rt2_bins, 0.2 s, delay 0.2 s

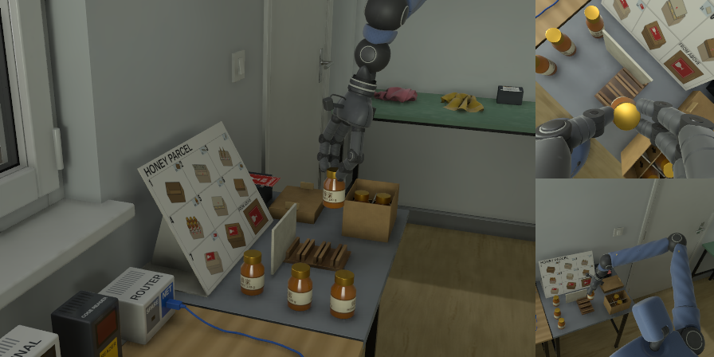R 740 21 222, 21 13 -97, 72 -69 6, 28, tips 0 -25 176, 15 25 178, -15 26 178. Base. Camera 349 1289 661, 38 -86 -33, -91 -41 2

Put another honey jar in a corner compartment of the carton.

0 123 91 128 128 129 150 233 128 128 128 128 128 128 128 128 128 128 128 128
